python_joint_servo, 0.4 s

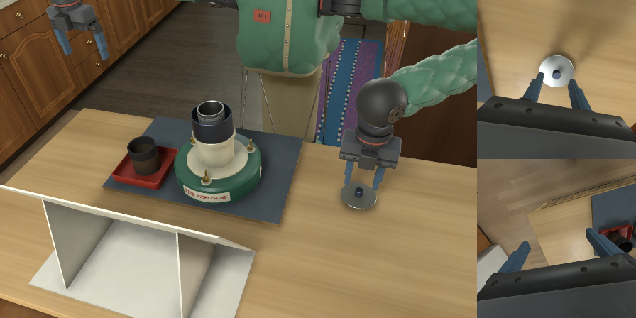R joints 124 66 -105 114 -71 99 -133, 653 -386 225, 0 0 -100, 0 100 0, 110. L joints 106 59 -104 105 -83 87 -136, 760 369 57, 0 0 -100, 0 100 0, 48. Torso joints 514. Camera 1367 336 663, -67 -29 -68, -34 94 -6
right.servo_j([2.168, 1.154, -1.841, 1.985, -1.246, 1.728, -2.317])
right.gripper.move(0.110)
left.servo_j([1.849, 1.036, -1.821, 1.827, -1.444, 1.521, -2.374])
left.gripper.move(0.048)
torso.move(0.514)

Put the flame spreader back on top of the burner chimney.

right.servo_j([2.169, 1.154, -1.840, 1.984, -1.245, 1.729, -2.317])
left.servo_j([1.832, 1.035, -1.855, 1.832, -1.465, 1.476, -2.371])
torso.move(0.513)
